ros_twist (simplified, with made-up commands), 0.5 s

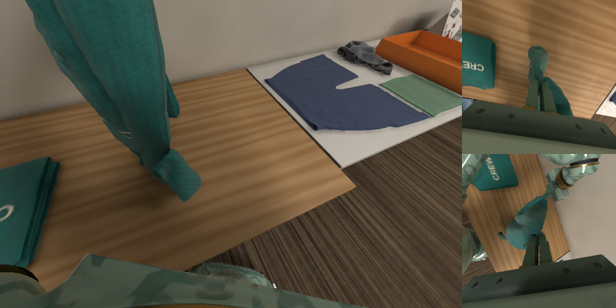R 394 159 588, 32 47 -82, 81 32 50, 4. L 505 390 370, 0 -1 -100, 53 -85 1, 6. Base. Head 9 54. Camera 189 11 448, 58 9 -81, 15 -99 0

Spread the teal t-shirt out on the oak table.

right_twist: {linear: {x: 0.047, y: -0.083, z: -0.092}, angular: {x: -0.09, y: -0.04, z: 0.01}}
right_gripper: {position: 0.000}
left_twist: {linear: {x: 0.029, y: -0.050, z: -0.072}, angular: {x: 0.00, y: 0.00, z: -0.01}}
left_gripper: {position: 0.005}
cmd_vel: {linear: {x: 0.000, y: 0.000}, angular: {z: 0.000}}
head: {pan: 0.00, tilt: 0.00}
